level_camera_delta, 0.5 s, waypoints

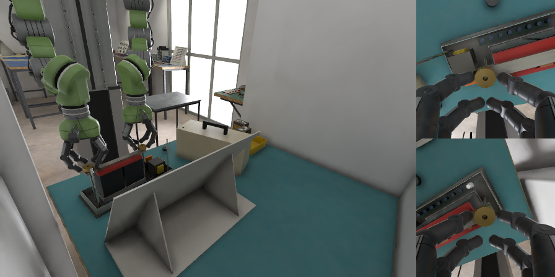R -333 355 496, 0 100 0, -93 0 -38, 31, tips 19 -24 147, 18 23 147, -18 12 143, -18 -12 143. L -221 354 632, 0 100 0, -84 0 -54, 29, tips 19 23 146, 18 -23 146, -18 -8 142, -18 9 142. Base. Camera 494, 3 45 89, 100 -7 0

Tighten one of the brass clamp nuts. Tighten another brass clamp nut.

R490500489500407500501t500500500i500502500m500512504r500488504 L492500488499407500501t500500501i500500500m500487504r500512504
